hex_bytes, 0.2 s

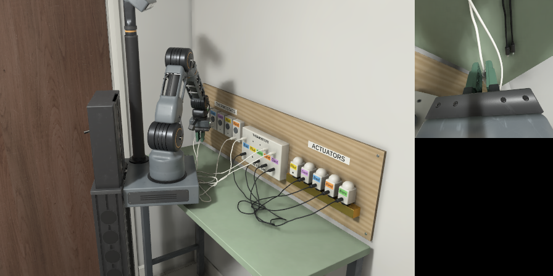R -36 711 1898, 1 100 4, -98 0 20, 11. Base. Camera 837, 0 35 94, 100 0 0

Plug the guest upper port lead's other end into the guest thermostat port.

80280262480F7ED992FE9800800800
